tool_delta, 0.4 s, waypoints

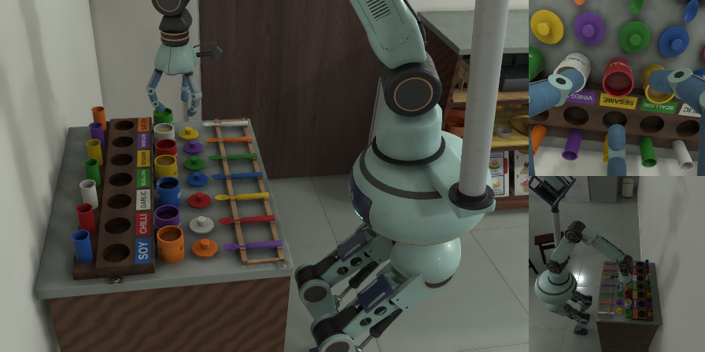R -170 619 1162, 1 100 0, -21 0 -98, 63, tips 0 -41 146, 34 19 146, -34 19 146. Base. Camera 776, 2 57 82, 100 -4 0

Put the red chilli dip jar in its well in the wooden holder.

R475515550499500514503t500499500i502501500m498501500 B500500500
